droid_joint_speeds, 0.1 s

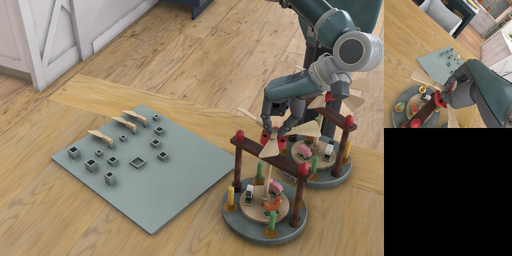R joints 122 0 -123 77 -74 104 -34, 558 -9 266, 5 -9 -99, 10 -99 10, 0, tips 15 36 124, 16 57 125, 7 45 63, -10 42 56, -22 41 51. Torso joints 640. Base. Camera 1322 143 869, -72 -32 -62, -40 92 0

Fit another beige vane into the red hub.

[-0.02, 0.00, -0.01, 0.00, -0.01, -0.02, 0.01, 1.00, 0.000, 0.000, 0.000, 0.000, 0.000, 0.000, 0.000, 0.000, 0.000, 0.000, 0.000, 0.000, 0.000, 0.000, 0.000, 0.000, 0.000, 0.000, 0.00]
